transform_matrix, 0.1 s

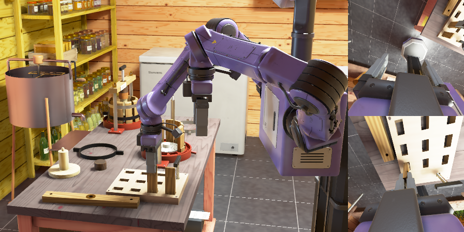R 496 -42 111, 1 0 -100, -20 -98 0, 10. L 361 221 341, 0 0 -100, 0 -100 0, 94. Base. Camera 446 1388 712, -1 -96 -28, -100 1 0
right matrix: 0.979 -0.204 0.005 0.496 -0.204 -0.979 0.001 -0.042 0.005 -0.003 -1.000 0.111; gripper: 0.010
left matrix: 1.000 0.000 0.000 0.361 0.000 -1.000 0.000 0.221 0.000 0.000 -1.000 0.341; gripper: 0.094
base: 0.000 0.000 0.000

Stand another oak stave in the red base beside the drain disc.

right matrix: 0.960 -0.281 -0.001 0.494 -0.281 -0.960 0.002 -0.054 -0.001 -0.002 -1.000 0.158; gripper: 0.000
left matrix: 1.000 0.000 0.001 0.360 0.000 -1.000 0.000 0.221 0.001 0.000 -1.000 0.341
